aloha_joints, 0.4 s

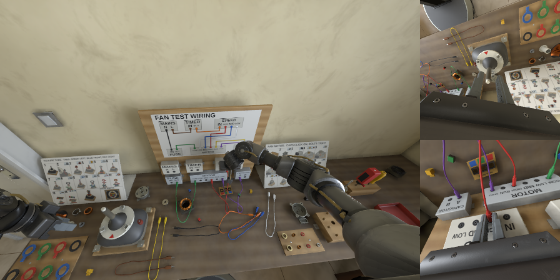R joints 57 19 -71 74 -62 -48 120, 628 -144 182, 43 1 -90, -3 100 -1, 11. L joints 110 89 -114 138 -76 -7 110, 321 449 353, 18 -10 -98, 47 88 0, 28. Torso joints 921. Base. Camera 126 -6 864, 75 -6 -66, -7 -100 0
[1.920, 1.552, -1.994, 2.408, -1.324, -0.116, 1.913, 0.25, 0.988, 0.334, -1.238, 1.296, -1.076, -0.845, 2.102, 0.10, 0.921, 0.000, 0.000, 0.000]

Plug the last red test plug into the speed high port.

[1.916, 1.544, -1.997, 2.397, -1.319, -0.115, 1.911, 0.25, 0.980, 0.348, -1.244, 1.326, -1.035, -0.872, 2.094, 0.00, 0.921, 0.000, 0.000, 0.001]
